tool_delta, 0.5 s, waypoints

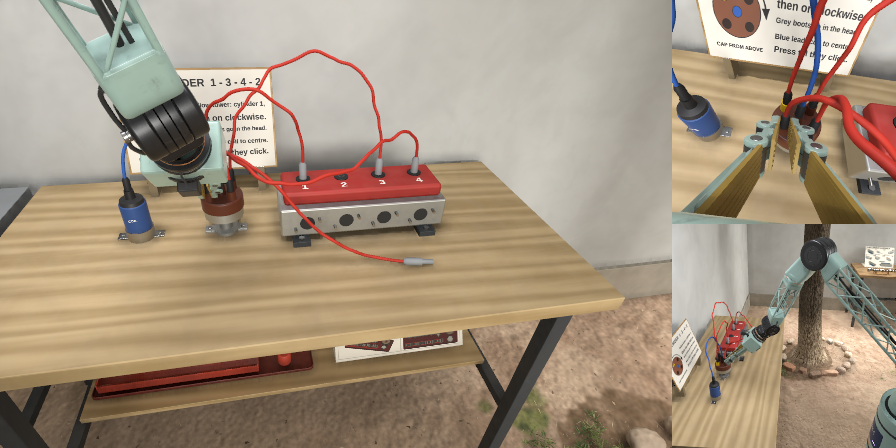R -255 428 719, -13 71 69, 98 0 19, 14. Base. Camera 569, 2 58 82, 100 -3 0

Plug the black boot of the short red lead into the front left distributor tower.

R501500498500501500510 B500500500
